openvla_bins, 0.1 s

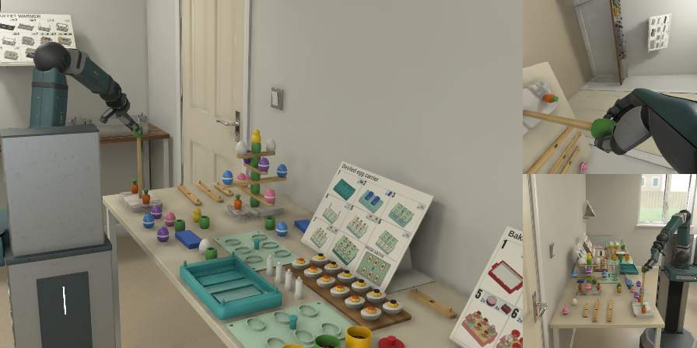R -469 -165 2207, 55 67 49, -46 -25 85, 29, tips 15 23 125, 21 68 126, 4 67 125. Base. Camera 745, 3 -96 -27

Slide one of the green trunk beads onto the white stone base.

128 139 131 128 128 128 39 128 128 128 128 128 128 128 128 128 128 128 128
